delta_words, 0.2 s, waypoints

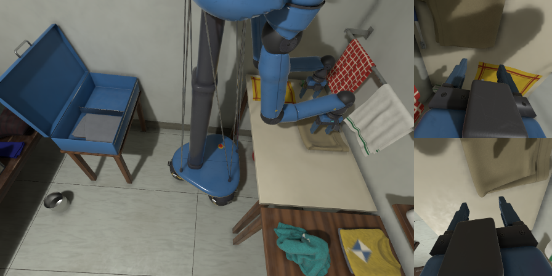R 672 789 652, 7 100 0, 100 -7 -4, 70. L 682 788 911, 7 100 0, -100 7 4, 70. Base. Camera 1215, 8 81 58, 99 -10 0

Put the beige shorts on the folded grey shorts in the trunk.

R left 1 down 8 away 2 tipright 1 L left 1 down 8 near 4 tipright 1 B500500500
